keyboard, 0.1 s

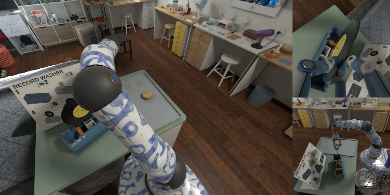R -272 427 388, -50 73 -46, -71 -5 70, 0, tips 0 -11 144, 5 1 144, -5 1 145. Base. Camera 705, 0 75 66, 100 0 0

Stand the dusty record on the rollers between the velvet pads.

> f1 z28
